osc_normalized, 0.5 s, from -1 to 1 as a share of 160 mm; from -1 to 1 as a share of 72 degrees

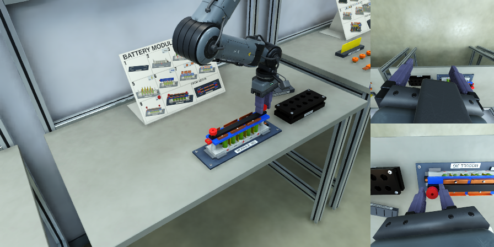R -3 -198 106, 0 0 -100, 37 -93 0, 34. L 319 -39 328, 0 0 -100, 0 -100 0, 94. Base. Camera 794 -750 747, -77 24 -59, 35 93 -8

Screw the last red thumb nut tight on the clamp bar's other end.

[0.003, 0.001, 0.000, 0.000, 0.000, -0.521, 0.63, 0.000, 0.000, 0.000, 0.000, 0.000, 0.000, -1.00, 0.000, 0.000, 0.000]
